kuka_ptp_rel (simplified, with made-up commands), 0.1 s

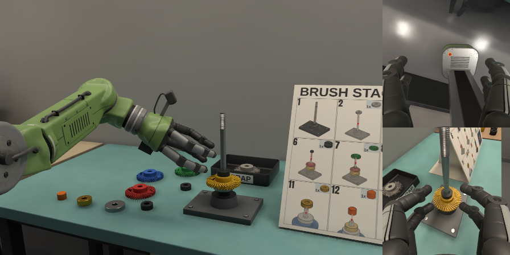R joints 11 -8 45 65 93 99 -48, 503 -495 125, 8 -86 -50, -100 -8 0, 46, tips 18 -31 147, 18 31 147, -18 31 147, -18 -31 147. L joints -4 -61 95 84 105 164 -160, 345 177 166, 0 0 -100, 0 -100 0, 126, tips 18 74 147, 18 -74 147, -18 -74 147, -18 74 147. Torso joints 740. Base. Camera -233 -551 360, 97 11 -23, 11 -99 -4

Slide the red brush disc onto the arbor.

R: PTP_REL {A1 -2.23, A2 -0.08, A3 0.11, A4 -0.13, A5 -1.05, A6 1.56, A7 0.24}
R: GRIP(47.0)
